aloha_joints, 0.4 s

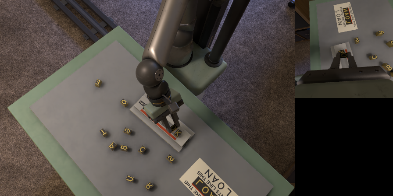R joints -41 -3 -15 111 34 57 -73, 392 284 946, 6 56 -82, 99 -11 0, 23. Torso joints 276. Base. Camera 602 386 1747, -25 -27 -93, -73 69 0
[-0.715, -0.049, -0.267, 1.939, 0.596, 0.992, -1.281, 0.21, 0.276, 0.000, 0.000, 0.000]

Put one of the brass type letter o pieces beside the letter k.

[-0.701, 0.001, -0.285, 1.922, 0.648, 1.094, -1.502, 0.00, 0.276, 0.000, 0.000, 0.000]
